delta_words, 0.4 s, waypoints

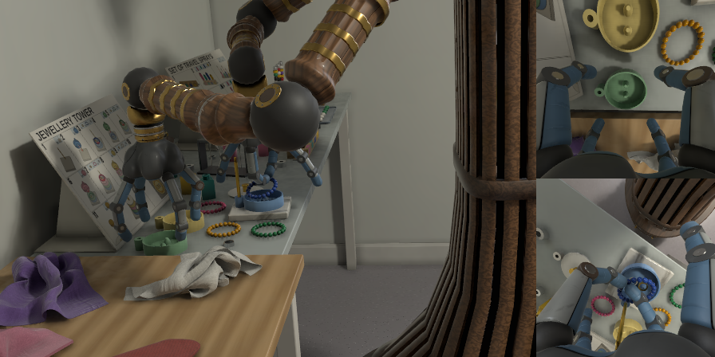R -46 497 1641, 7 98 18, -38 19 -91, 1, tips 0 -10 162, 122 0 174, 0 11 163, -122 0 174. L -266 507 1431, 0 100 0, 82 0 58, 137, tips 0 78 179, 78 0 179, 0 -78 179, -78 0 179. Base. Camera 566, -3 29 96, 100 9 0

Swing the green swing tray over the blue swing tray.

R left 1 down 10 near 2 tipaway 0 close 1t500502499i500500500m500497497r499500500 L right 1 down 14 away 1 cw 1 close 9t500494500i493500500m500507500r507500500 B500500500
